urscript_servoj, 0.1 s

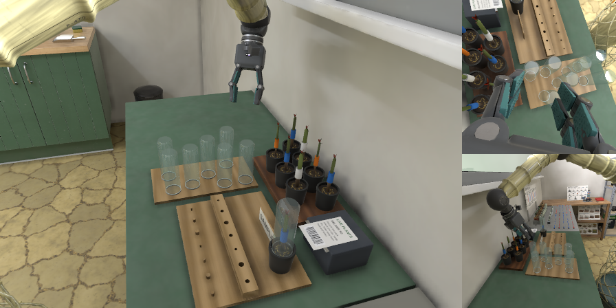R joints 117 17 31 66 -41 -90 -2, 854 -256 262, -42 -19 -89, -40 92 0, 58. Torso joints 720. Base. Camera 133 -760 644, 66 51 -55, 62 -79 1
servoj([2.0361, 0.2903, 0.5347, 1.1462, -0.7121, -1.5638, -0.0310])
rq_move(123)
set_torso([0.720])
set_base([0.000, 0.000, 0.0000])

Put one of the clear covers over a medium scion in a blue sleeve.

servoj([1.9770, 0.2147, 0.5206, 1.0667, -0.7076, -1.6934, -0.0878])
